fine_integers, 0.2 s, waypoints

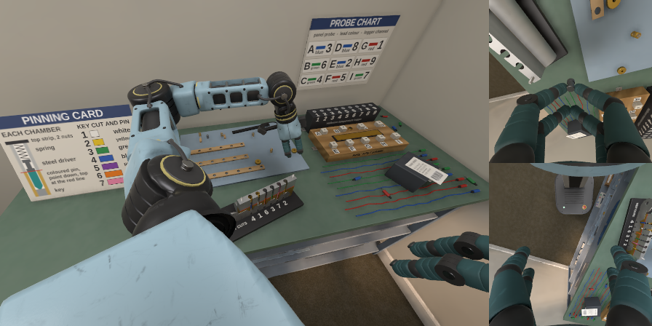R 282 -43 365, 0 0 -100, 0 100 0, 112, tips 19 -66 131, 19 66 131, -19 66 131, -19 -66 131. L 457 356 172, 29 -19 -94, 58 81 1, 7, tips 18 12 130, 19 -12 131, -19 -7 129, -19 7 129. Base. Head 59 47. Camera 93 70 578, 35 58 -73, 86 -51 0
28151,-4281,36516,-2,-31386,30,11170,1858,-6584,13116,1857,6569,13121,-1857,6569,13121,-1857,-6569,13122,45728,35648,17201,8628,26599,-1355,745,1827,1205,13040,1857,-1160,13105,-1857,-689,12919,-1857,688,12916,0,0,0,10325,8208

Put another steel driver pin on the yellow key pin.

28169,-4269,36515,-2,-31407,8,11170,1858,-6583,13117,1857,6567,13123,-1857,6567,13123,-1857,-6567,13123,41294,30904,18322,11284,25804,-2074,0,1827,605,12840,1857,-260,12705,-1857,-389,12718,-1857,388,12716,-1,3,-1,10321,8208
